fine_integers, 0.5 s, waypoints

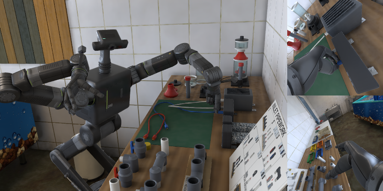R 364 -414 306, 87 -10 -48, -16 -99 -7, 96, tips 15 -12 123, 21 106 124, 4 106 125, -13 107 122, -28 104 102. L 574 261 45, 11 -19 -97, 36 -90 22, 3, tips 14 -36 124, 26 -57 126, 6 -51 125, -10 -43 56, -22 -41 51. Base. Camera 1102 -1052 669, -57 74 -35, 81 58 -7
36350,-41372,30598,26789,-2687,15854,9600,1493,-1204,12306,2112,10565,12424,394,10633,12532,-1256,10668,12163,-2816,10435,10223,57411,26060,4520,28705,5599,1104,298,1371,-3592,12434,2574,-5651,12614,571,-5128,12532,-980,-4263,5565,-2187,-4129,5102,0,0,0

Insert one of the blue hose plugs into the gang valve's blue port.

36537,-41349,30537,26783,-2676,15845,9600,1492,-1200,12307,2112,10562,12425,393,10631,12533,-1256,10666,12164,-2816,10434,10224,57184,25869,4369,28684,5622,1196,2130,1488,-2645,12421,2504,-6670,12500,633,-6761,12529,-974,-4057,6315,-2100,-3967,5710,58,23,-2
